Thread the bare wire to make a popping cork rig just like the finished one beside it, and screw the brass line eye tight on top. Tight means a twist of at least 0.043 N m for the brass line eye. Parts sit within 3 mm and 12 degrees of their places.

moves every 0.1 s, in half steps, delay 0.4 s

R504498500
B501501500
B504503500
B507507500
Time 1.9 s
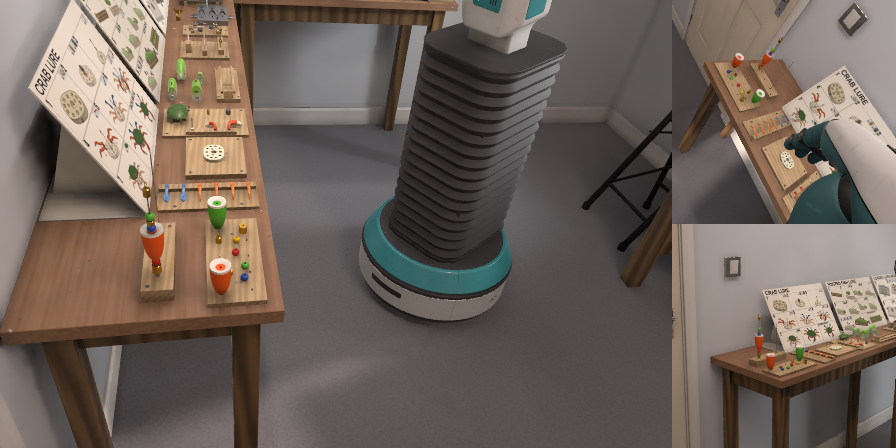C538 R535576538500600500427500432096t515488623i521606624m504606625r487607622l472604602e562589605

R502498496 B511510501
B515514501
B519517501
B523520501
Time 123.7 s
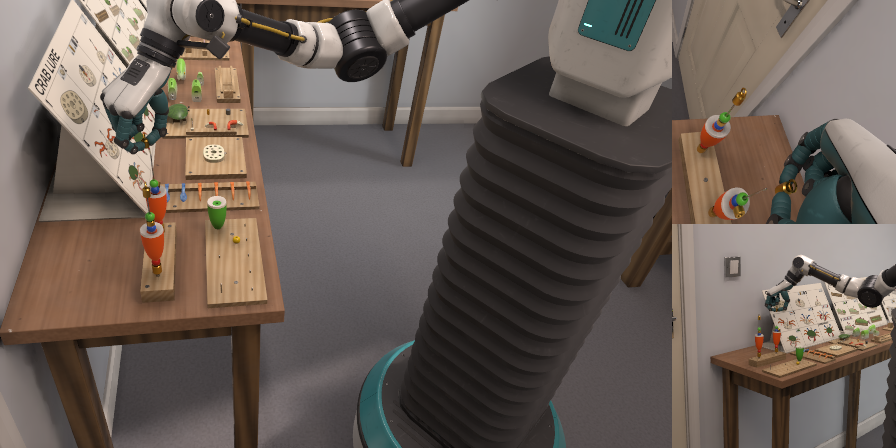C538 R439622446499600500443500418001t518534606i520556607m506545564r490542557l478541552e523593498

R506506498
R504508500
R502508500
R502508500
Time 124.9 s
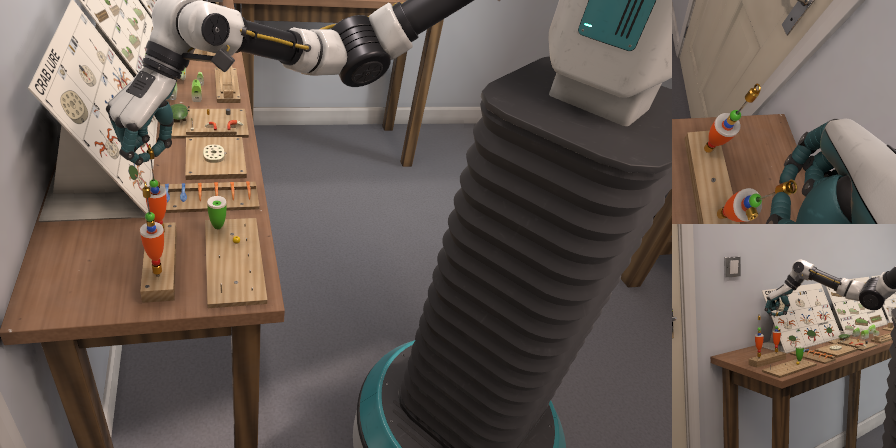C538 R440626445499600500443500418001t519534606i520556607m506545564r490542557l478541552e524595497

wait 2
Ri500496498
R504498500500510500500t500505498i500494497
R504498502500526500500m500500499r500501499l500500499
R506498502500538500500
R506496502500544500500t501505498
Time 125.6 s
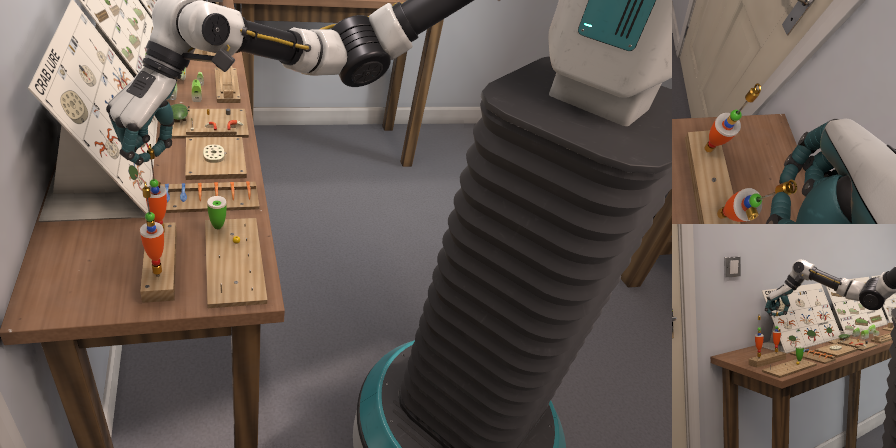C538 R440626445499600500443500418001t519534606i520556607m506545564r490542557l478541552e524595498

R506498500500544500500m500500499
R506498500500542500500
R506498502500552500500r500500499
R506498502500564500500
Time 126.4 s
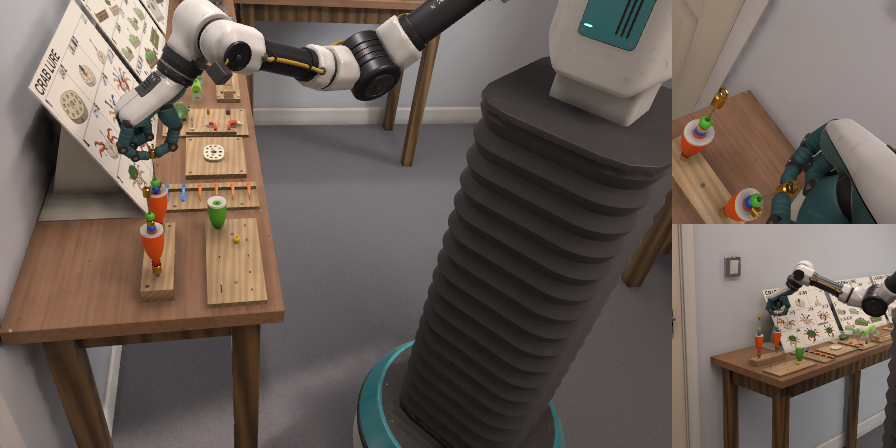C538 R441626446500600499408499462001t518534606i519556607m506545563r490543556l478541551e531602493

R504498498502586500500
R506498500502586500500
R506498500500586500500
R506498498500586500500
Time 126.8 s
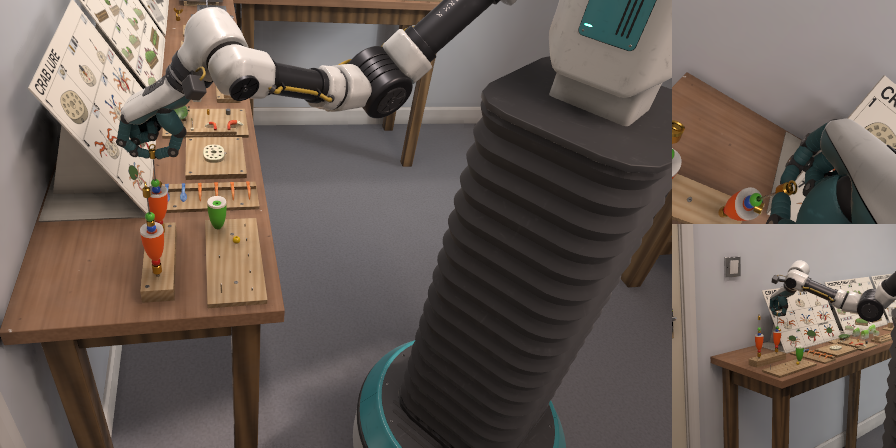C538 R442626446500600500401500510001t518534606i519556607m506545563r490543556l478541551e534602479

R506498498502586498500
R506498498502578498500
R504496500502550500500
R504496500
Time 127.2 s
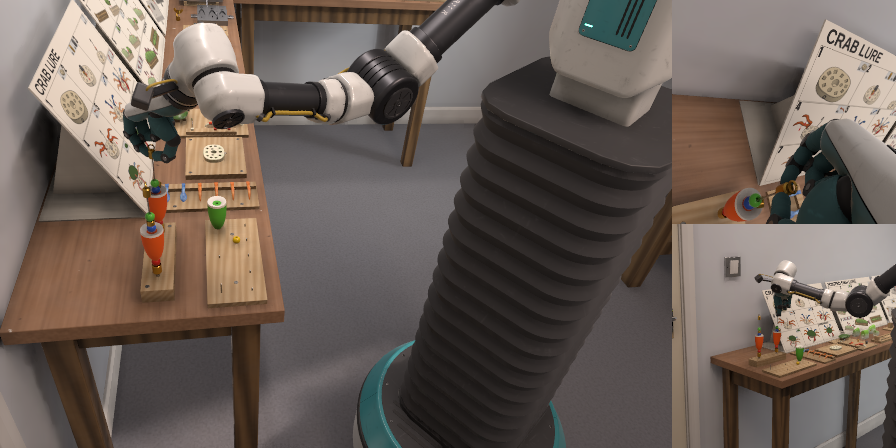C538 R442626446500600500427500569001t518534606i519556607m506545563r490543556l478541551e531594466

hold
hold
R504498500498496500500t500504499i501496498
R504498500498490500500t500501500i500499500
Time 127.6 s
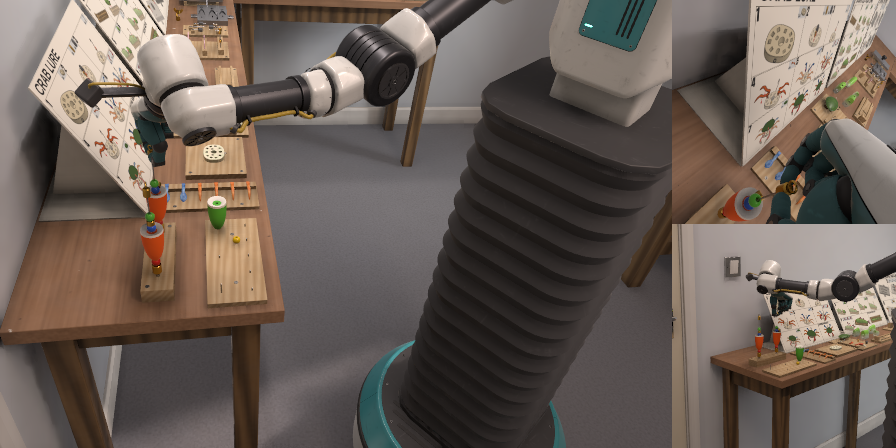C538 R442626446500600501457499590001t519534606i519556607m506545563r490543556l478541551e527583458

R502498500498464500500t500499500i500501500
R500498502500436500500t500496500i499503500
R500500502500416500500t500494500i499507499m500500501r500500501
R502498502500402502500t499494501i499508500m500499505r500499502l501498503
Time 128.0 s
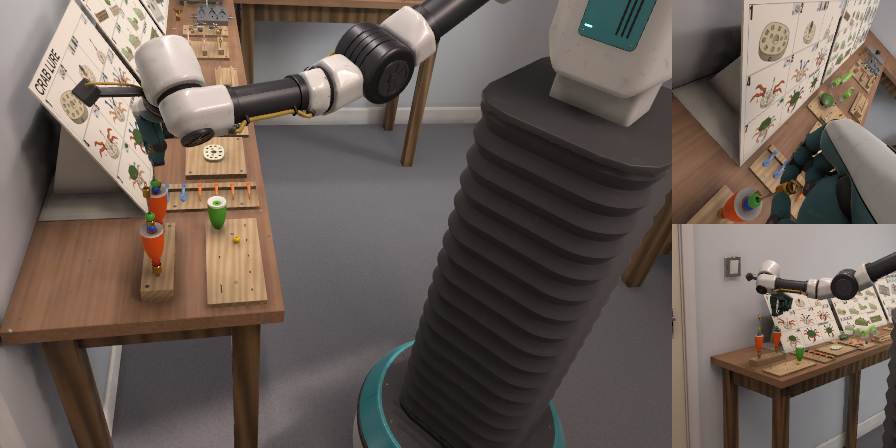C538 R443626446500600500455500590001t518534606i519556607m506545563r490543556l478541551e527584458

R502494502500392502500t499498500i499505500m500498507r500498506l501498505
R500494500500384502500t499501500m500498508r500499504
R500494500498382502500i500500501m500500506r500497504
R500494498498382500500m500501504r500498503l500500502
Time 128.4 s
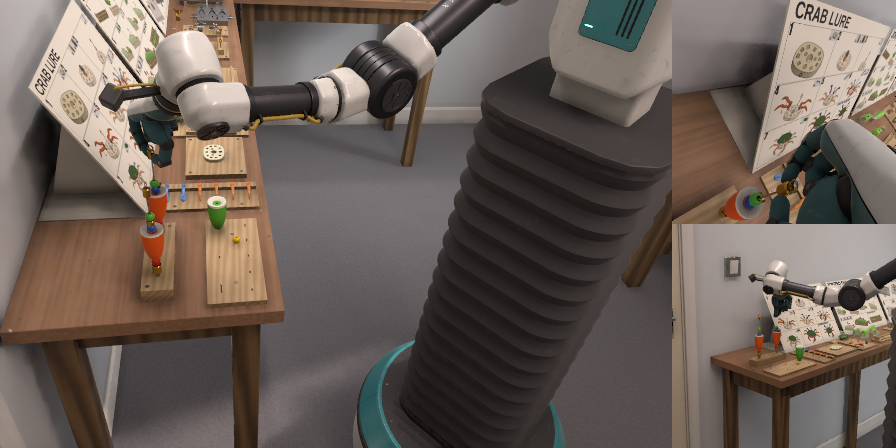C538 R442627446501600500417500556010t518528606i518563607m506544564r490542557l478541551e532597469

R500494498498384500500r500499503
R500492496498388500500r500500502l500500502
R500494498498392502500m500500501r500500502
R500494496498398502500r500500502l501500502
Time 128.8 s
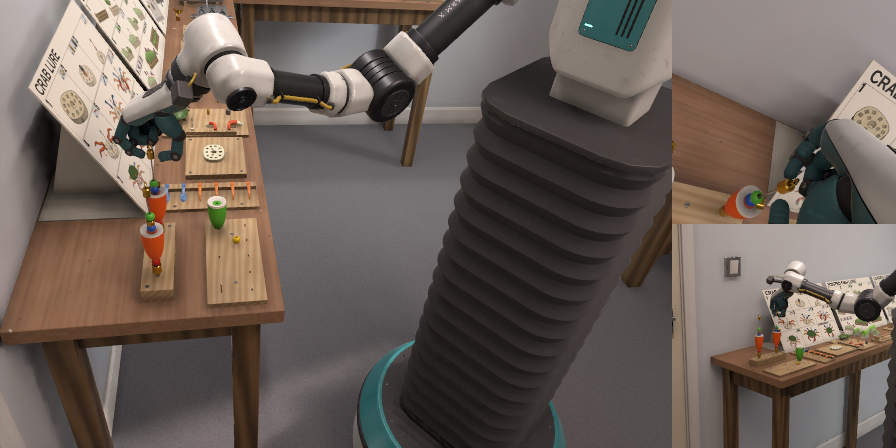C538 R442627446500600500401500490010t517529606i518565608m506543572r490540562l479539556e532603488

R500494496498402500500r500501501
R500492496498412500500r500501501
R500492498498426500500l500500501
R502494500498438500500
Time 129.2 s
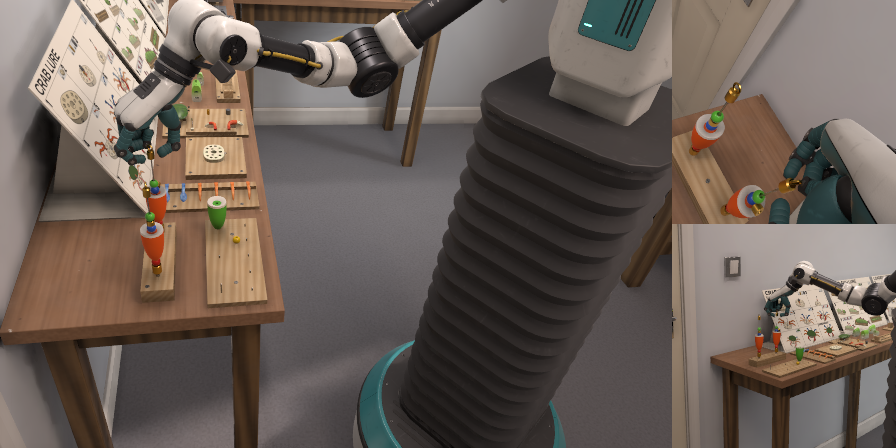C538 R441627445499600501434500425010t517530606i518565608m506544574r490539565l478539558e525596498

R504494500498442500500
R506494498500454500500
R506494496500474500500
hold
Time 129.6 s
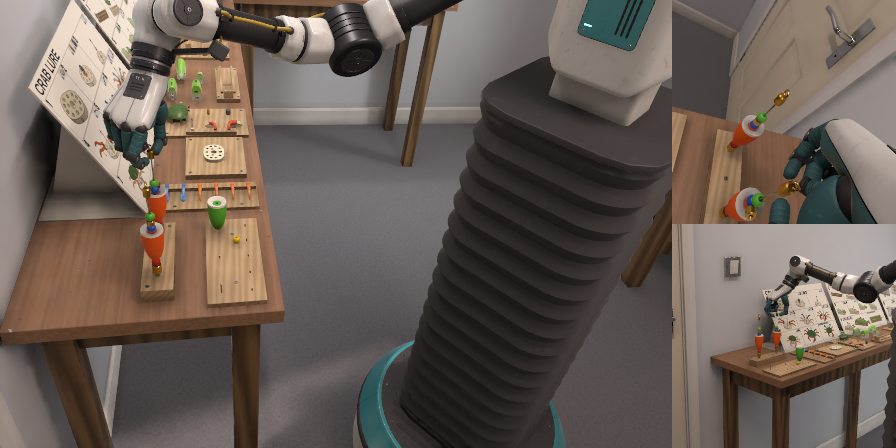C538 R440627445499600500484500401010t517530606i518565608m506543574r490540566l479539559e517585491

hold
hold
hold
hold
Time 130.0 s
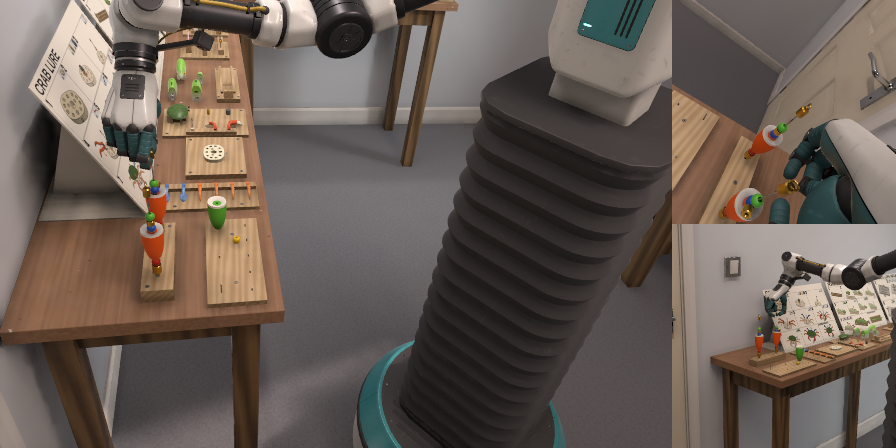C538 R441627444500600499510499401010t517530606i518565608m506543574r490540566l479539560e513576484

R506494502
R508494502
hold
hold
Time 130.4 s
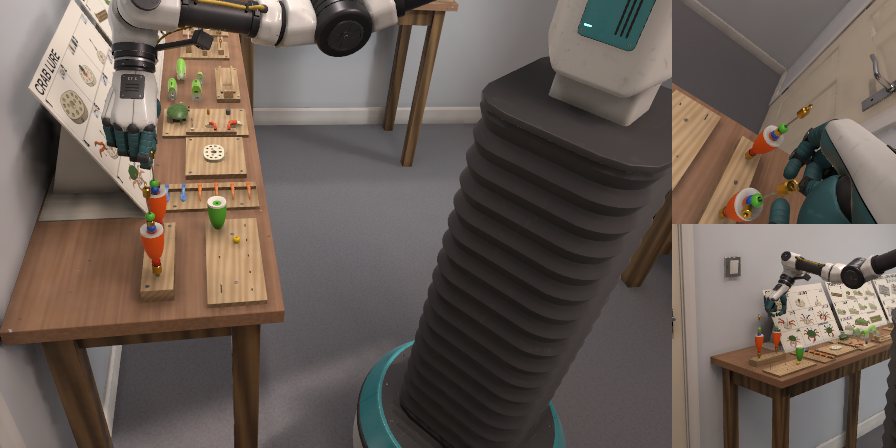C538 R441627444500600499510499400010t517530606i518565608m506543574r490540566l479539560e513576484

hold
Rt500505500i500495500
hold
Ri501495500
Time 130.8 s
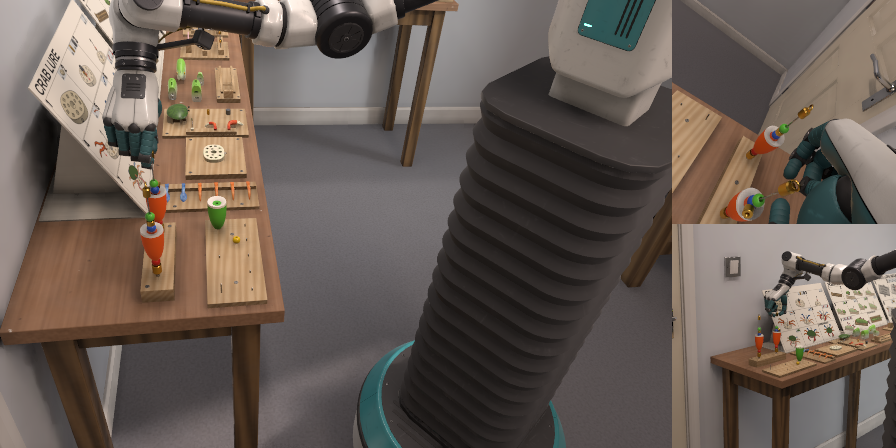C538 R441626444500600499510499400010t517530606i518565608m506543574r490540566l479539560e513577485

Ri501495500
Rt500501500i501495500
Rt500501500i500495500
Rt500500499i500498498
Rt501503497i501497497m500500497r500500497l500500498
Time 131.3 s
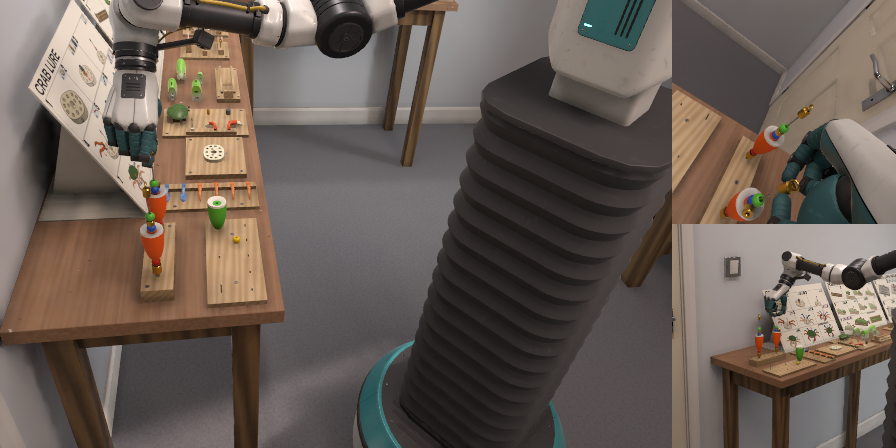C538 R441626444500600499510499400002t517534606i519558608m506543574r490540566l479539560e513577485

R506496500500504500500t501506496i501495496l501500497
R504496502500524500500m500500497r500500497
R504496502500544500500t501506498i501493498m500500497r500500497l501501497
R506496502500556500500m500500497r500500497
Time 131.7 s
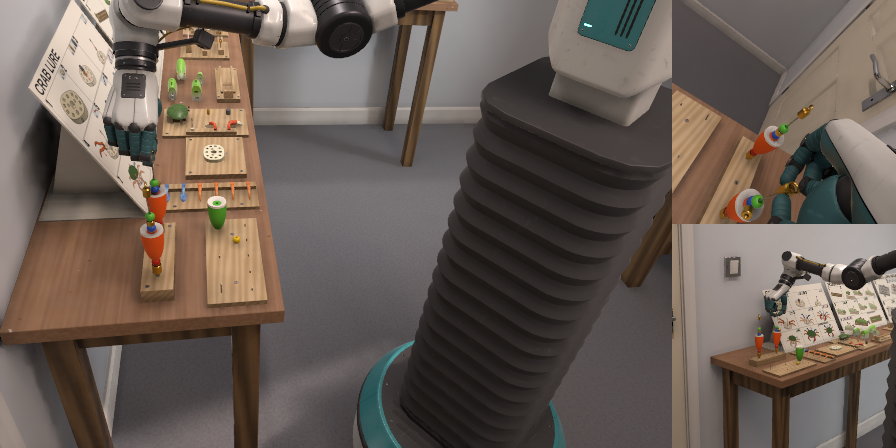C538 R441626444500600499510499400001t518534606i519556607m507544573r490540565l478539559e513577485

R506496502500562500500m500500497r500500497l500500498
R504496502500576500500i501494497m500500497r500500497l500500498
R504496500500590500500i501495497m500500497l500500498
R506496498500600500500t501507497m500500497r500501497l500501498
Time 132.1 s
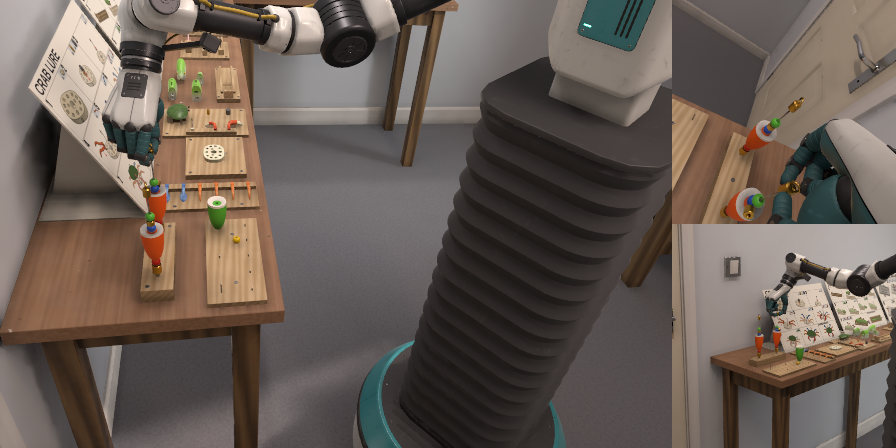C538 R441626445500600500486500401000t518535606i519555608m507544569r490540561l479540555e517586492

R506496500500604500500i501494497m500500497l500501498
R506496500500608500500m500501498
R504496500500614500500m500501498r500501499l500501499
R504496500500618500500
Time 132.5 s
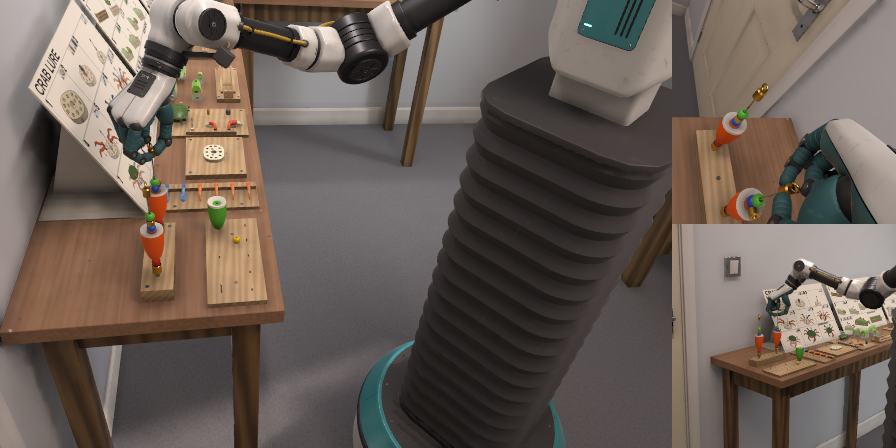C538 R441626445500600500428500431000t518535606i519555608m507544565r490540558l479540553e526597498

R504496500502620500500
R506496500502618500500r499501499
R506496500502618498500
R506496500502610498500
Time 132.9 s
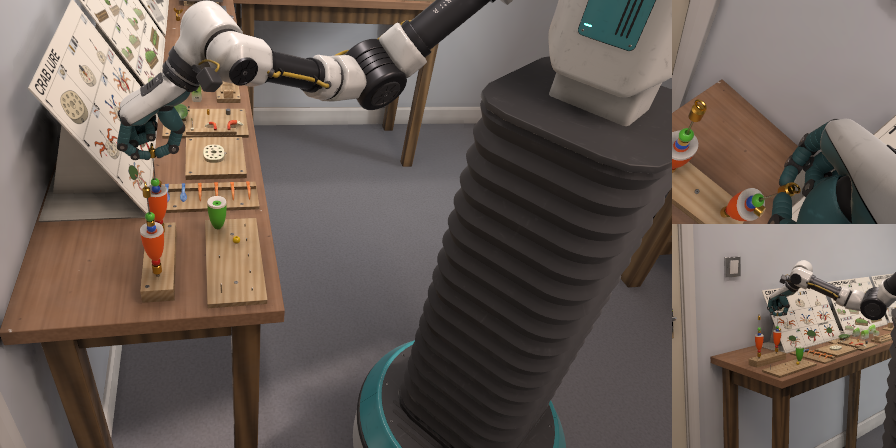C538 R441626446500600498400500500000t517535606i519555608m507545563r490541557l478542551e533603487

R506496498504596498500
R506496498502582498500
R506494500502564498500t501505497i500495497r500501500
R506494500500538500500t501503498i500497498
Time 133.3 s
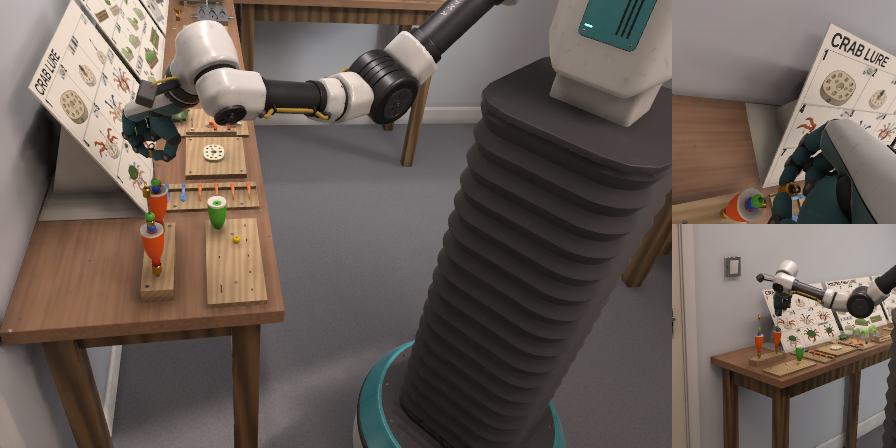C538 R442626446500600498422501563000t517535606i519555608m507545563r490542556l478542551e532596468

Rt501502499i500498499m500500501
R504494502500502500500m500500502r500500501l501499501
Rr500499502
Ri501497498m500500502
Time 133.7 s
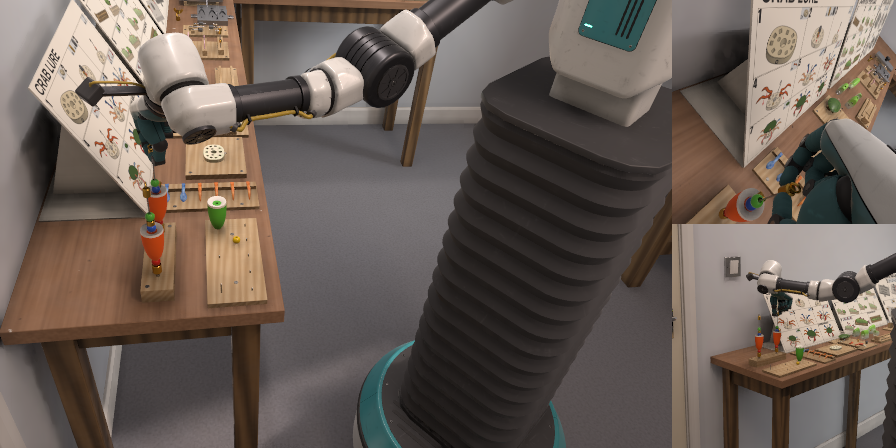C538 R442626446500600500456500590000t517535606i519556608m507545563r490543556l478542551e527583458

hold
hold
hold
R502494500
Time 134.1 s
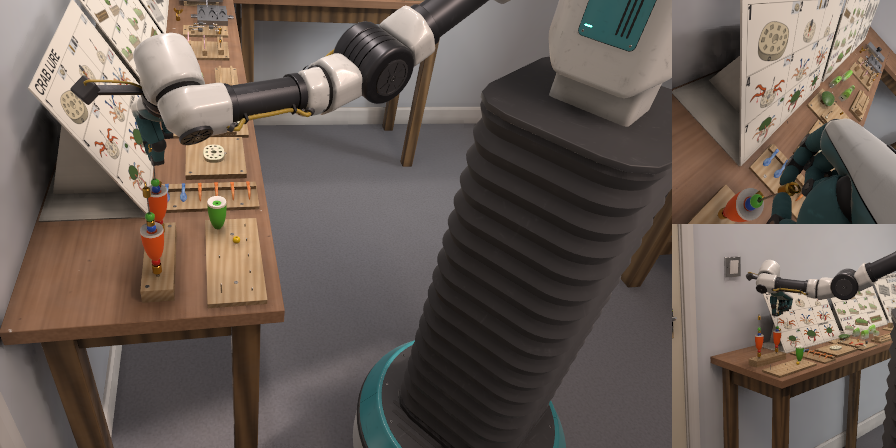C538 R442626446500600500457500590001t518535606i519556608m507545565r490542558l479541552e526583458

hold
hold
hold
R504496500502496500500t500501499i500498499
R504496500502490500500t500501500i500499500
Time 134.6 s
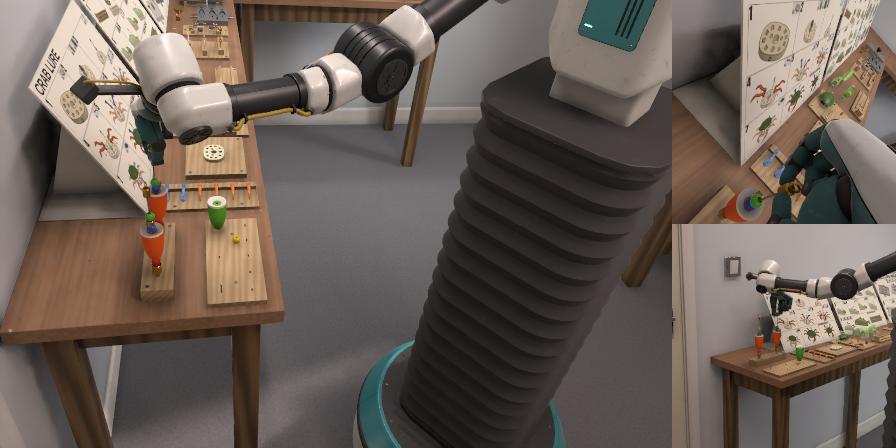C538 R442626446500600500457500590001t518535606i519556608m507545565r490542558l479541552e526582458

R504496500500466500500t500498500i500502500
R504496500500442500500t500495501i500504500
R504496502500424502500t500493501i499508499m500500502r500499502l500499501
R502496500500408500500t500495500m500499505r500500503l500500503
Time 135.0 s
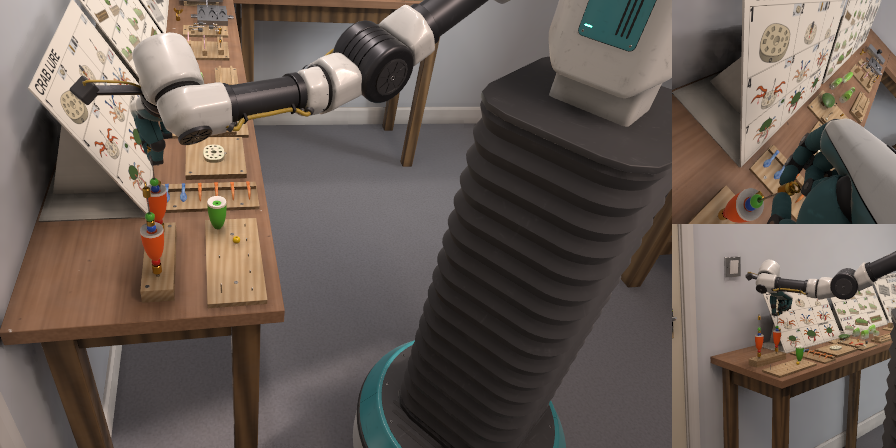C538 R442626446500600501453500588002t518534606i519557609m507545565r490542558l479541552e527583458

R502498502500394500500t500499500m500500506r500500504l500499503
R500498500500386500500m500500505r500500504
R500498500500384500500m500500504r500500503l500500502
R500496498498382500500r500500502l500500502
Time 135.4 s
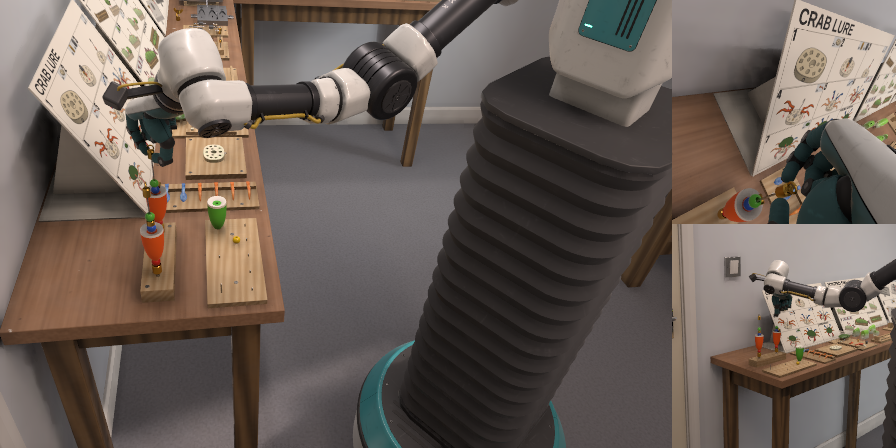C538 R442626446500600501419500559011t518528607i518564608m507544568r490541560l478540554e532596468

R500494498498382500500r500500502
R500494498498386500500l500500502
R500492496498388500500
R500494496498394500500r500499501
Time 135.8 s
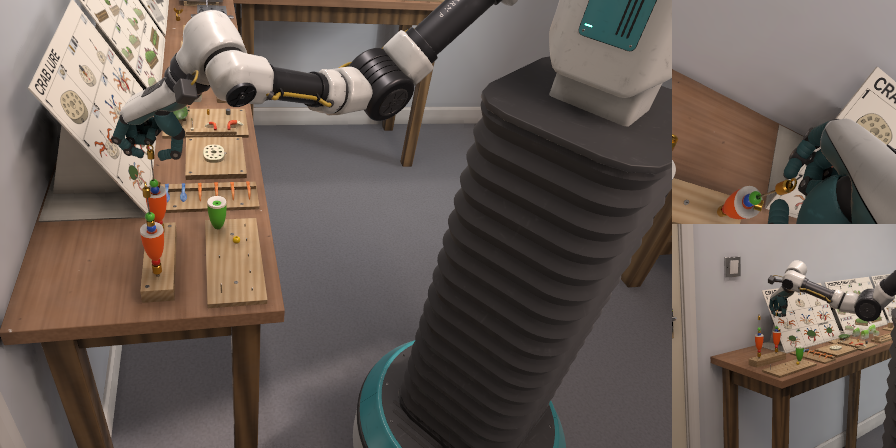C538 R441626446500600501401500485011t518529607i518565608m507544573r490541564l478540557e532603487

R500494496498400498500l501500501
R500494496498410498500
R502494496498426498500
R502494498498436500500l500499501
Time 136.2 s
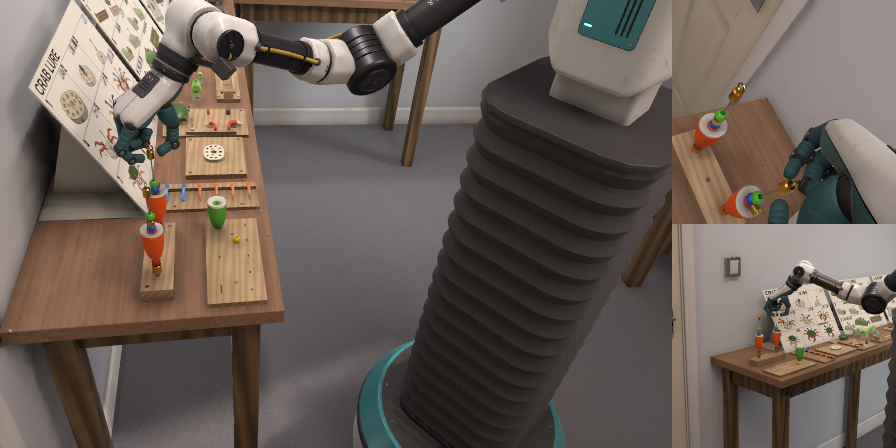C538 R441626445499600501439500421011t518529607i518565608m507544574r490541565l478540559e525596497

R504496500498442500500
R506494498498452500500
R506494498500474500500
hold
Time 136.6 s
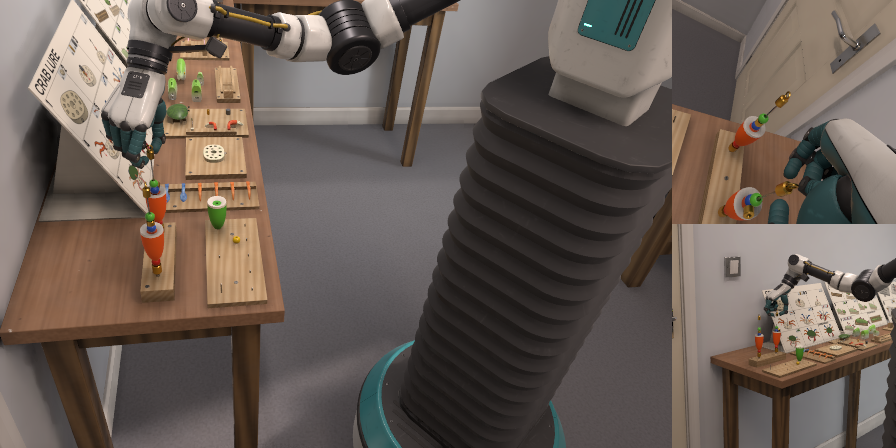C538 R440626444499600500493500400011t518529607i518565608m507544574r490540566l479539560e517585491

hold
R506496502500500500500
hold
hold
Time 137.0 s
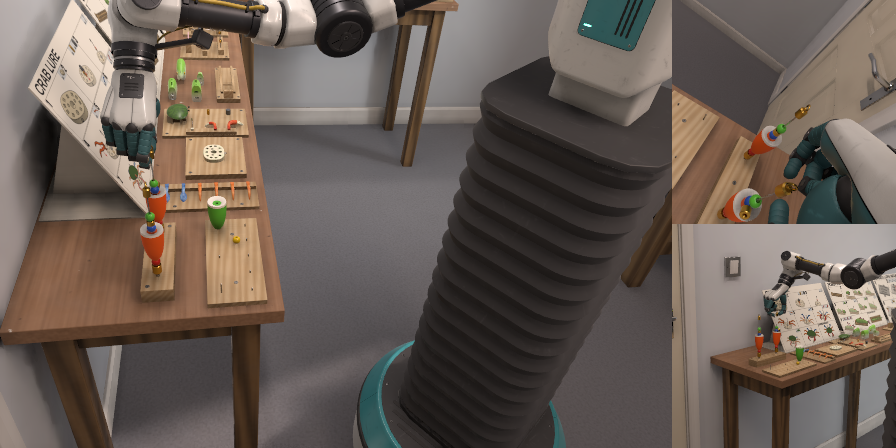C538 R440626444500600500509500400011t518529607i518565608m507544574r490540566l478539560e513576484

Rt500505499i500495500
hold
Rt500504500i501495500
Rt500502500i501495500
Ri501495500
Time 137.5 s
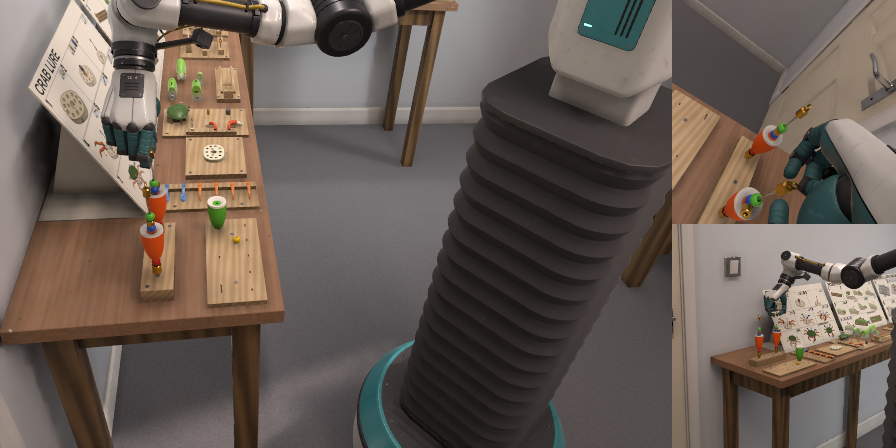C538 R440626444500600500510500400010t518530607i518564608m507544574r490540566l478539560e513576484

Rt500502500i500495500
Rt500499499i500499499
Rt500502498i500498498m500500499r500500499l501501498
Rt501505497i501496497m500500497r500500497
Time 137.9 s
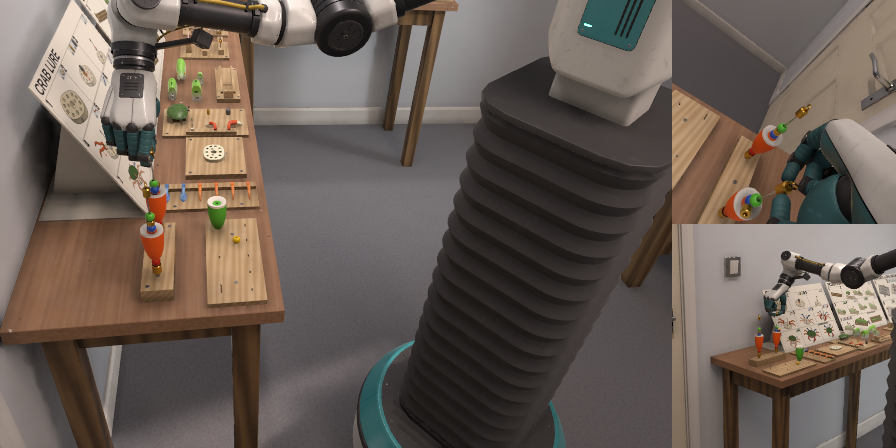C538 R440626444500600500509500400003t518534606i519558608m507544574r490540566l478539560e513576484

Rt501506497i501495497l501500497
R506494500500502500500t500506497i501494497m500500497r500500497l501500497
R504494500500520500500t500506498i501493497m500500497r500500497
R504496502500540500500m500500497r500500497l500500498
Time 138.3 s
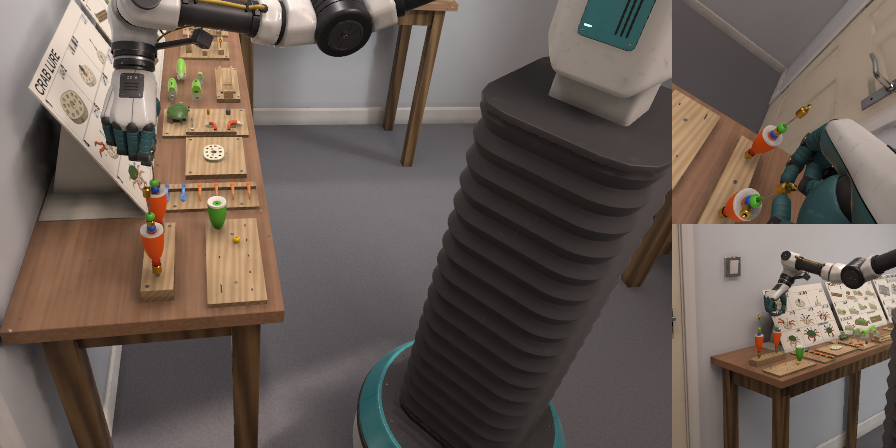C538 R440626444500600500509500400001t518534606i519556607m507544573r490540565l479539559e513576484

R504496504500554502500m500500497r500500497l500500498
R506496502500558502500m500500497l500500498
R506496502500570500500m500500497r500501497l500501498
R504494500500584500500
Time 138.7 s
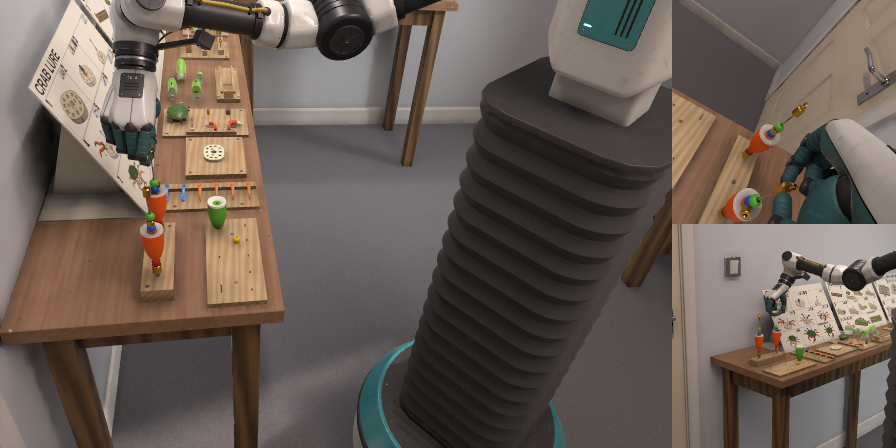C538 R440626444500600500497500400000t517535606i519556607m507544569r490540561l479539555e515581488

R504494502500596500500m500500497l500501498
R506496500500602500500
R506496500500606500500m500501498r500501499
R506498500500612500500
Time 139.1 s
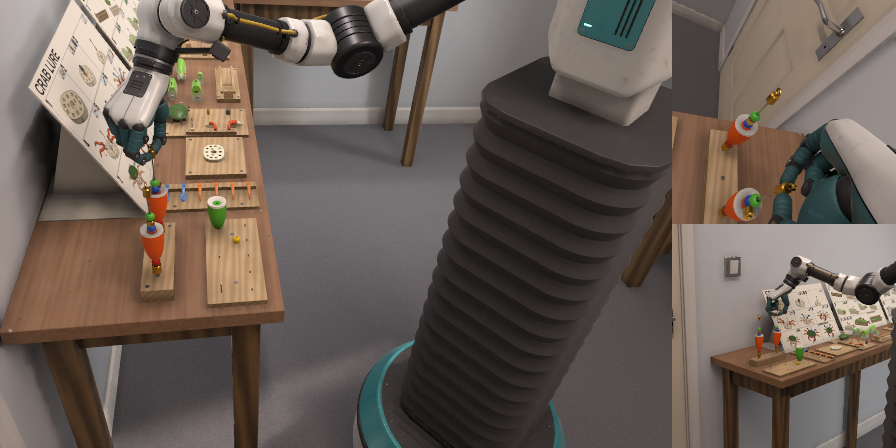C538 R440626445500600500445500416000t517535606i519556608m507544565r490541558l479540553e522593497

R506498502500618502500l500501499
R506498502502618500500t502506497r499501499
R504498500502618500500
R504496498502618498500
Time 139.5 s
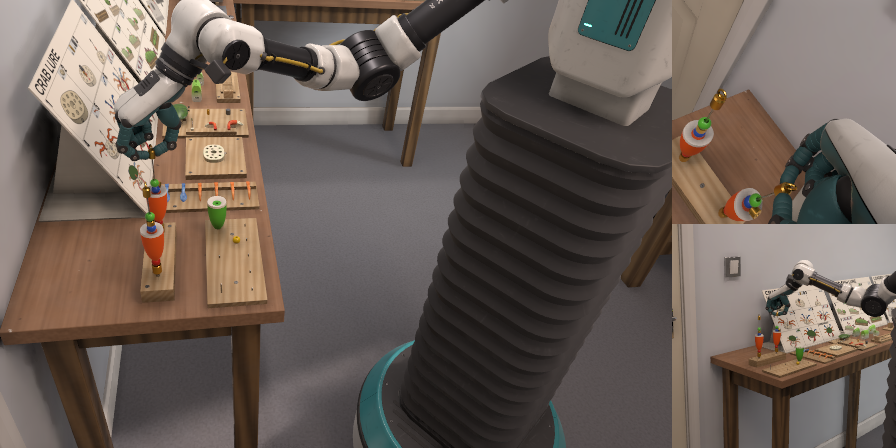C538 R441626446500600500406500465001t517535606i519556608m507545563r490541557l478541552e531602492

R506496496502614498500
R508496496502600498500
R508496498504586500500
R508496500502572500500
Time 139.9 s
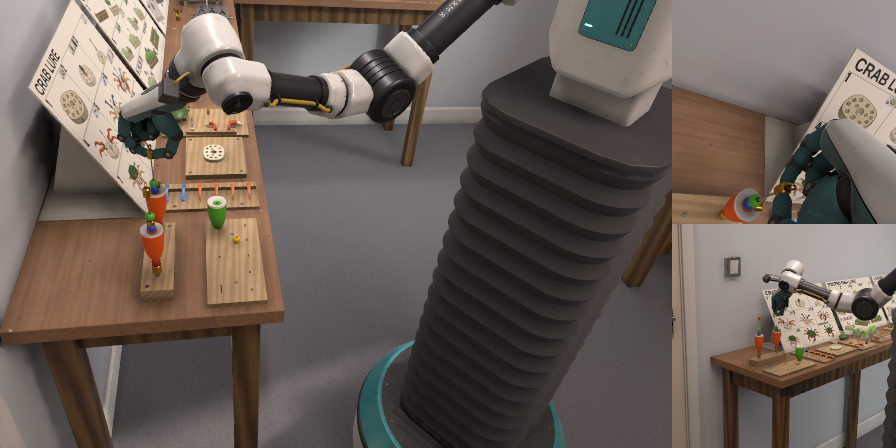C538 R441626446500600499414500551001t518535606i519556608m507545563r490542556l478542551e533599473

R508496500502544498500
R506496500500518498500
hold
hold
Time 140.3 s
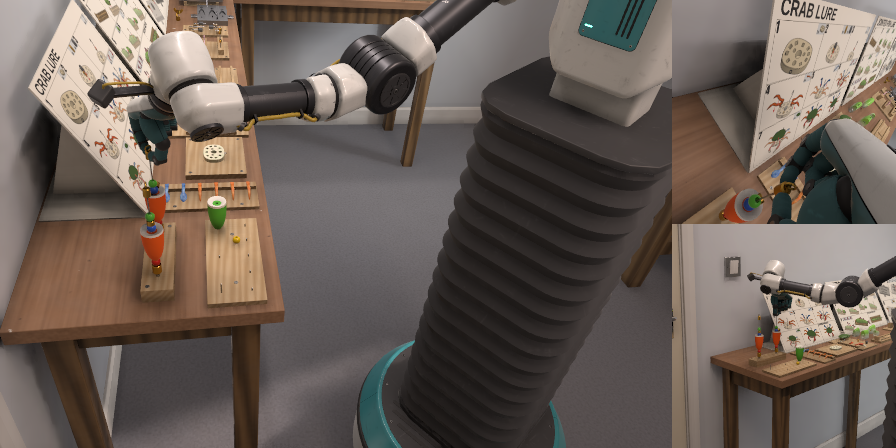C538 R442626446499600500450499587001t518535606i519556608m507545563r490542556l478542551e528586459

Ri501494497r500501500
R504496498500498500500t500503499i500497499
R504496498500490500500t500499500i500501500r500499500
R504496498500466500500t500497501i500502500r500499500
R502496502500440500500t500495501i499504499
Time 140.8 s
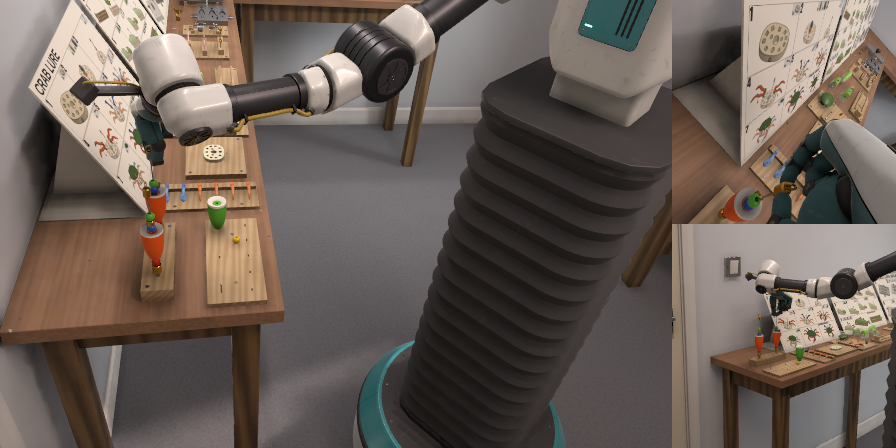C538 R442626446500600500457500590001t518535606i519556608m507545563r490542556l478542551e526582457

R502496502500424500500t500493501i499508500m500499503r500499502l500499502
R502496502500408500500t500497500m500499506r500499504l500499503
R502498500500394502500t500500499l501497504
R500496502500386502500i500501500m499500506r500499506l501499505
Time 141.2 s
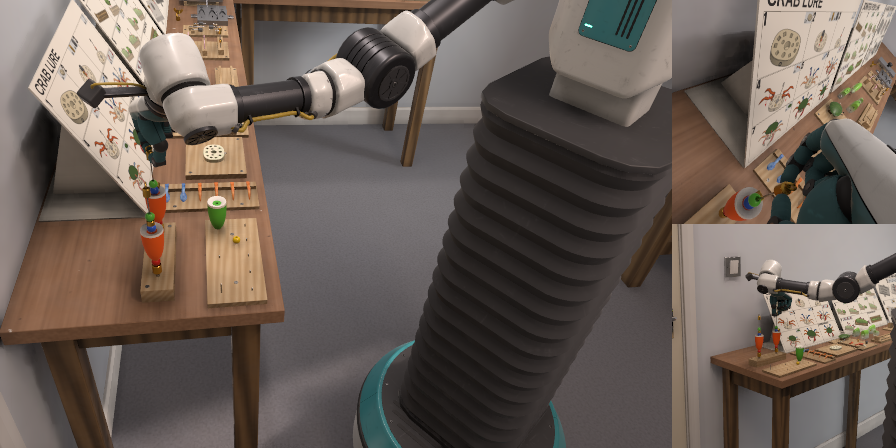C538 R442626445500600500439500580005t518532607i518558608m507545563r490542556l478542551e529589461

R500496500500384500500m499500506
R500494500498384500500r500500504l500500503
R500496498498384500500r500500502
R500496498498386500500r500500502l500500502
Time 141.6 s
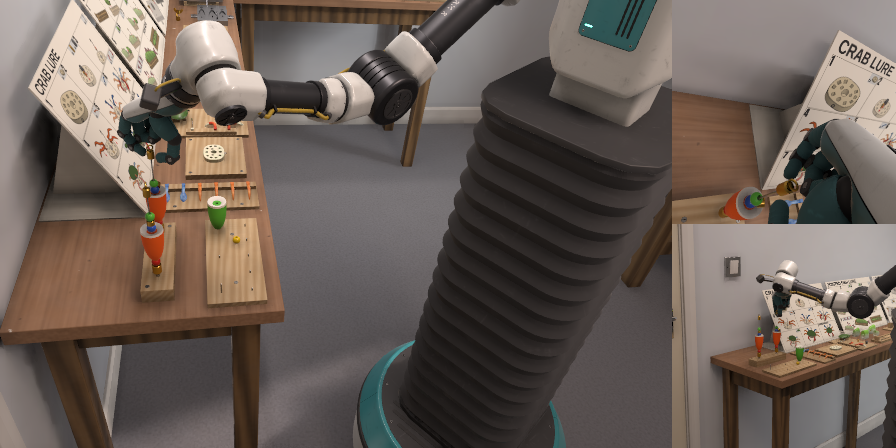C538 R442626446500600501403500524011t518529606i518565608m507544569r490541561l478539555e534601477

R502496498498388500500m500500501
R502494498498394500500
R502494498498400498500
R502496498498410498500
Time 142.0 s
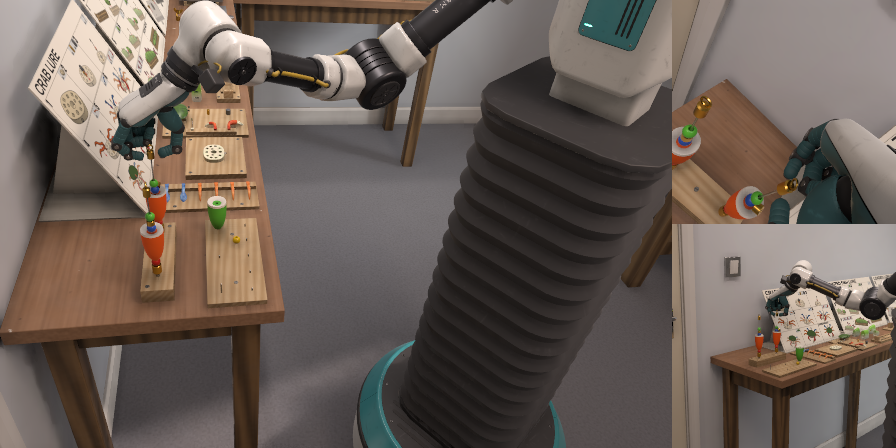C538 R441627445499600501420500440010t518529606i518565608m506544573r490540565l478539559e529601494

R502496498498424498500
R502494498498434500500
R502494498498440500500
R504494498500454500500
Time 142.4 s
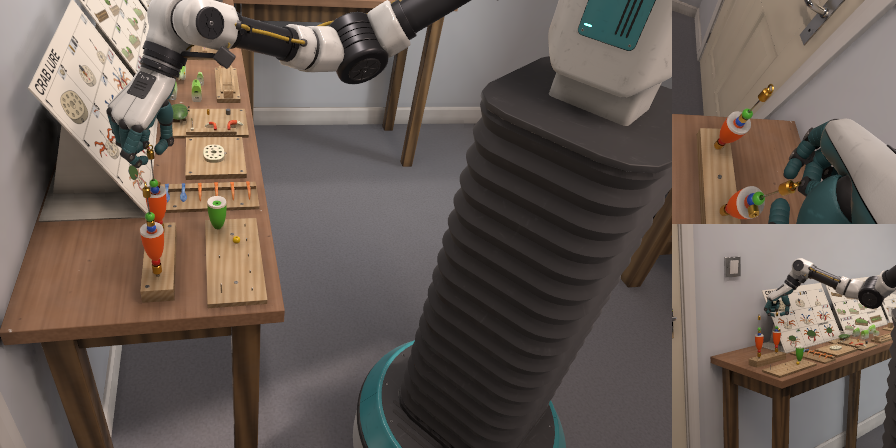C538 R441627445499600501472500404010t518529606i518565608m506543574r490540566l478539559e521591496

R506494498500476500500
hold
hold
hold
